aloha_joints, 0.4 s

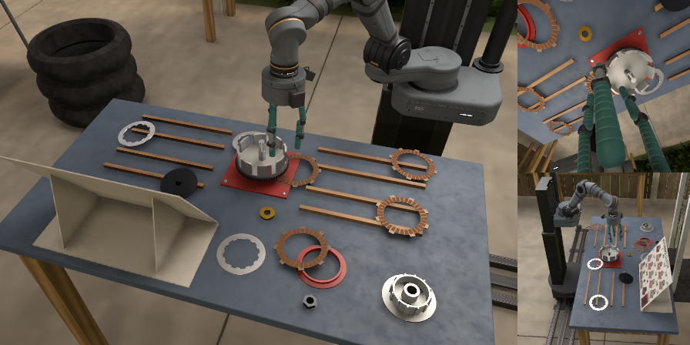R joints 68 -34 27 81 -20 81 -71, 469 -367 151, 8 0 -100, 21 -98 2, 68. Torso joints 724. Base. Camera 1300 -180 893, -68 -20 -70, -27 96 -2
[1.187, -0.588, 0.469, 1.406, -0.353, 1.419, -1.234, 0.53, 0.724, 0.000, 0.000, 0.000]

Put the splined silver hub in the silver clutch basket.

[1.041, -0.643, 0.491, 1.438, -0.348, 1.351, -0.980, 0.78, 0.724, 0.000, 0.000, 0.000]
